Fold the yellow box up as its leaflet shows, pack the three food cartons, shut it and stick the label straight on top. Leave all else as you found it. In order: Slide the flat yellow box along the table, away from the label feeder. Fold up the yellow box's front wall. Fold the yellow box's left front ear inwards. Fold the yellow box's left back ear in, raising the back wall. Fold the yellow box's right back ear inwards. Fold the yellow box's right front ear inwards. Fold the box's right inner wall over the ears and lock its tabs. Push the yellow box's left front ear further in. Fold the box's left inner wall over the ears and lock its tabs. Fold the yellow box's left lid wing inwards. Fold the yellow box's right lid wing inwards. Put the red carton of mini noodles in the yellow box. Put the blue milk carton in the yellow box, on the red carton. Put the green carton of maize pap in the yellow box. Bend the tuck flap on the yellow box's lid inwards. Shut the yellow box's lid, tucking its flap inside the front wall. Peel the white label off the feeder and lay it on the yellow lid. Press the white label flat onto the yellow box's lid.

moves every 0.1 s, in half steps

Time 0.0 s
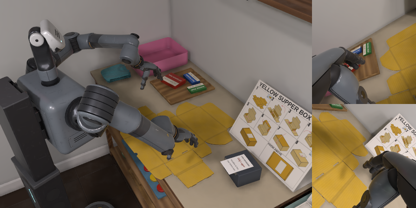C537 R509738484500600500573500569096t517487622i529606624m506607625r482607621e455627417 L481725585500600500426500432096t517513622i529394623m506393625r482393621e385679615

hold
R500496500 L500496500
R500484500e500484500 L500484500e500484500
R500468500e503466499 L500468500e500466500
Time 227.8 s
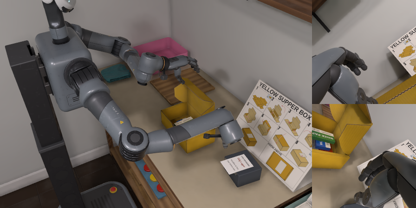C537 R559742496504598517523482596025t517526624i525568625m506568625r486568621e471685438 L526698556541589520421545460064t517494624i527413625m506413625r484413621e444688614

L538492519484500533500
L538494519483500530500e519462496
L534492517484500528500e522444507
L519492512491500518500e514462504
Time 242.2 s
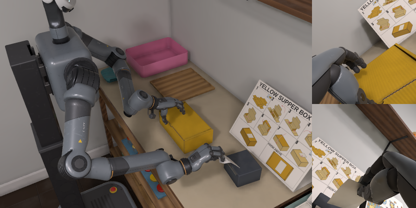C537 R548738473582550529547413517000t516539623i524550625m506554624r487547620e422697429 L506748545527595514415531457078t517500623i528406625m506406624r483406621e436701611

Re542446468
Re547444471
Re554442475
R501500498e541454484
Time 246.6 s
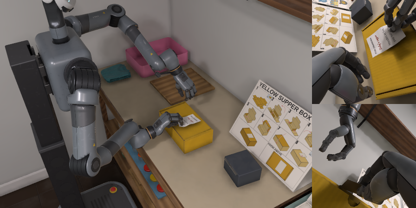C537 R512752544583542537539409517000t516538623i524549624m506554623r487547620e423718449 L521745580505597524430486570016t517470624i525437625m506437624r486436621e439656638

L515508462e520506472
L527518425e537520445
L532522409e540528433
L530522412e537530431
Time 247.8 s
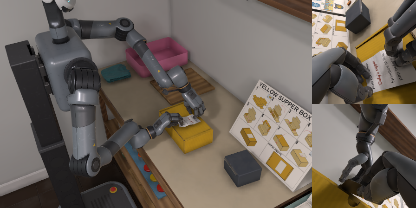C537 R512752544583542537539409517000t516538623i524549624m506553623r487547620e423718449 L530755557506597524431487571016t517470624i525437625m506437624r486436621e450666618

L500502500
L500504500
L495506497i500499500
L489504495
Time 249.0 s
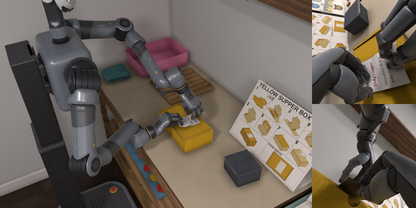C537 R512752544583542537539409517000t517538623i524550625m506552622r487547620e423718449 L527755555506597524430487571016t517470624i525438624m506437624r486436621e450667619

Rt503512496i500496498 L498514499
L498518499
L497518501i500494501
L496520502
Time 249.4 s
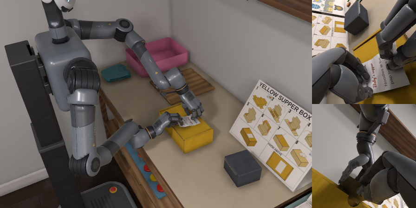C537 R512752544583542537539409517000t517538623i524550625m506552622r487547620e423718449 L527756555507597523430488571016t517471624i525440623m506437624r486436621e450668619

L496520502i501492502
Li501491503
Lt500498500
Li501490504
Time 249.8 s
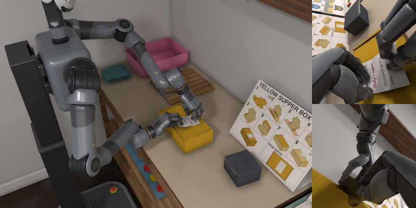C537 R512752544583542537539409517000t517538623i524550625m506552622r487547620e423718449 L527756555507597523430488571016t517471624i525440623m506437624r486436621e450668619

Li501489504
R502500501499500502500t502509497i500496499m500499500 Li501488503
R504498500500500512500t501503499i500499500 L496524502t501498499i501487503
R506496502499500521500t500499500i500501500m500501500r500501500 Li501486503
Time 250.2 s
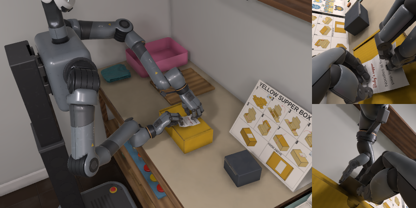C537 R512752544580547537544412517000t517538623i524551625m506552622r487547620e422718449 L527756555507597523430488571016t516471624i525441624m506437624r486436621e450668618

R509496501499500523500t500498500i500501500r500502500
R512496500499498523500t500498500i500502501m500502500r500503500 Lt501497499i501485503
R512496500498498525500t500498500i500504501m500503500r500503500e493496493 Li501484503
R513496501498498525500t500495500i501509501m500507501r499507500
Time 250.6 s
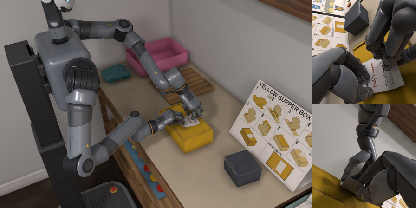C537 R513751545570561537559421519002t516535624i524553625m506554622r487550620e418717449 L527756555507597523430488571016t517470623i525439624m506437624r486436621e450668619

R513496501499498523500t500489500i501512500m500512502r499511500 Li501483504
R514498500501496524500t501488500i501513500
R513502499500496526500t501490499i501508499m500505501r499510501 Li502483503
R510504499499496523500 Lt501498500i502482503
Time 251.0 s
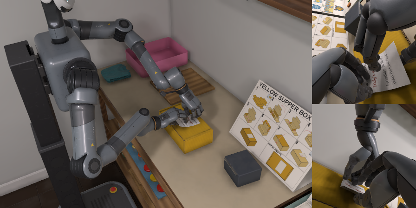C537 R515751545557572538571433521026t517523623i525565625m506565624r486563620e426714444 L527755555507597523430488571015t517470623i525439624m506437624r486436621e450668619

R507502500500498514500 Li502481503
Rt500499500m500501500
R503502499499500502500t500501500 Li502480503
Li502480503
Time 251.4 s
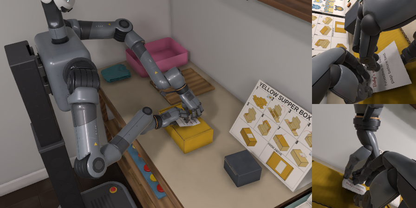C537 R515751545554575539573436521026t517523623i525566625m506566624r486565621e431712442 L527756555507597523430488571015t517469623i525439624m506437624r486436621e450668619

Rt500502501 L497524501t501498500i502479503
Rt499502501
Rt499504501 Li502479503
R507504500t500504500
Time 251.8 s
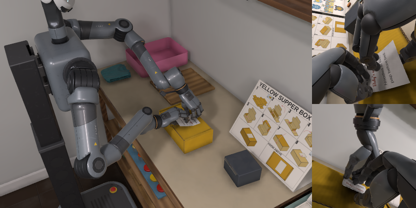C537 R515751545554575539574436521024t516526624i525566625m506566624r486565621e431712442 L527755555507597523430488571015t517469624i525438624m506437624r486436621e449668619

R510506499 Lt500499500i502479503
R510506499
Rt500501500 Lt501500500i502478503
Lt500501500
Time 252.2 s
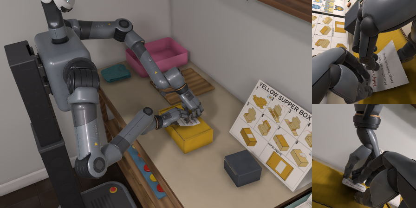C537 R515751545554575538574436521022t517528624i525566625m506566624r486565621e431712442 L527755555507597523430488571015t517469624i525438624m506437624r486436621e449668619

hold
hold
R499504497 Li502477503
R494504494
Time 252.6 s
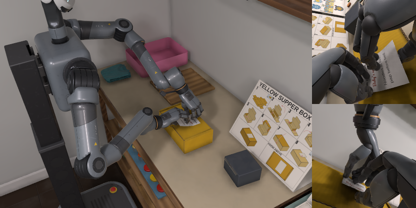C537 R515751545554575538574436521021t517528624i525566625m506566624r486565621e431712442 L527755555507597523430488571016t517470624i525438624m506437624r486436621e449668619

R491504492
R491502492 Li502476503
R494502494
R498504496
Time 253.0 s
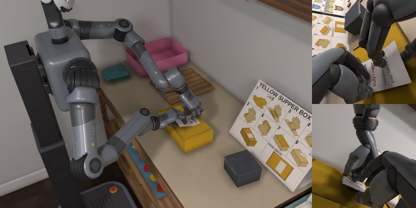C537 R512751543554575538574436521021t517528624i525566625m506566624r486565621e428711440 L527755555507597523430488571016t517470624i525438624m506437624r486436621e449668619

R501504498
R501502498 Li502476503
R502502497
R502504497
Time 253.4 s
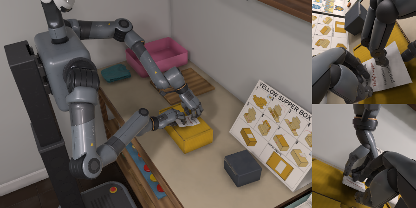C537 R511751543554575538573436521021t517528624i525566625m506566624r486565621e427711440 L527755555507597523430488571016t517469624i525437625m506437624r486436621e449668619

R502504497 L501524498i502475503
R501504498
R502504497 L501524498i502475502
R502504497
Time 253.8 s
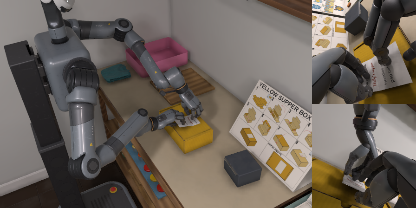C537 R510751542554575538573436521021t517528624i525566625m506566624r486565621e427710440 L527755555507597523430488571016t517469624i525437625m506437624r486436621e449668619

L501524498
hold
R504502500
Li502475502
R506502499t500498500i500501500m500501500r500502500
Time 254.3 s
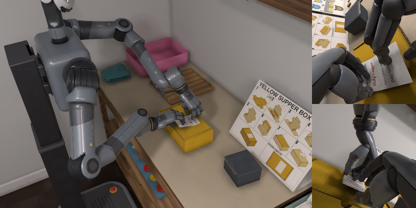C537 R510751542554575538574436521021t517528624i525566625m506566624r486565621e426710440 L527755555507597523430488571016t517469624i525437625m506437624r486436621e449668619

R506490473500496500500t500493500i501507500m500507500r499508500 L501516498
R508472436499492497500t500487500i501512500m500512500r499512500 L501508498502500501500
R522466414496488495500t500484500i502516500m500516500r499516500 L501502498i502477501
R541470410495482492500t500482500i502517500m500517500r498517500e502420444 L500498500500498500500i502483500
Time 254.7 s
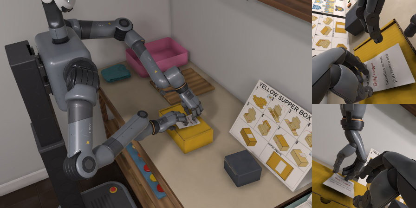C537 R511747533554574540572435525039t517519624i526575625m506575624r485575621e427699430 L527754555507597523431488571022t517469624i526426627m506437624r486436621e449667620

R553474410495478492500t500482500i502518500m500518500r498518500e494434461 L500498500i501492500
R554476411495478492500t500482500i502517500m500518500r498518500 Li500502500
R551474412495478490500t500482498i502516499m500518500r499514500 Li499510500
R553474410495478490500i501511499r499512500 L499498502i499514499
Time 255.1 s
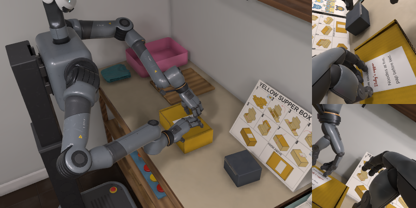C537 R524740511551572547560431540091t517493624i528600625m506600625r483600621e423689424 L527754555506597523430488570026t517470624i527419627m506437624r486436621e449667621

R554476408494480491500m500507500e470534521 Li499516499
R551476409495480492500e490538522 Li499513498
R534484436497486493500i500501500e499526516 L501502498
R513494475499494497500
